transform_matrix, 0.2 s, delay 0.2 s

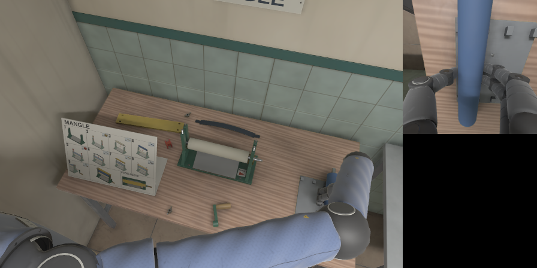R 717 -835 817, 0 0 -100, -6 100 0, 47, tips 0 -34 176, 15 35 178, -15 35 178. Base. Camera 104 -502 2125, 49 20 -85, 34 -94 -2
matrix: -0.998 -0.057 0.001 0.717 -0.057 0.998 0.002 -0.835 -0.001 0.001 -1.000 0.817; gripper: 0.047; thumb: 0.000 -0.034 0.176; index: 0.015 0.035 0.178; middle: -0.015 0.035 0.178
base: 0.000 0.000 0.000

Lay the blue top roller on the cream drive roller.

matrix: -1.000 -0.028 0.003 0.718 -0.028 1.000 0.003 -0.835 -0.003 0.003 -1.000 0.866; gripper: 0.030; thumb: 0.000 -0.002 0.164; index: 0.015 0.009 0.170; middle: -0.015 0.008 0.170
